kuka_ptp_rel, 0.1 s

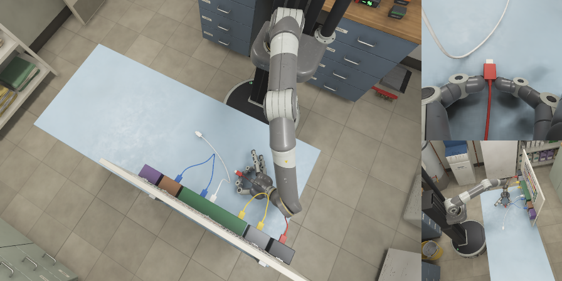R joints -15 76 21 64 162 -112 94, 609 94 10, -19 -76 -62, -98 14 13, 13, tips 0 -22 157, 30 118 163, 0 15 159, -30 124 157. Torso joints 789. Base. Camera 822 112 1162, -25 -19 -95, -46 88 -6

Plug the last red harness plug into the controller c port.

PTP_REL {A1 0.01, A2 -0.97, A3 0.15, A4 1.77, A5 -1.09, A6 0.81, A7 -0.31}
GRIP(0.0)
SET_index({index_x 0.0, index_y -2.0, index_z 1.7})
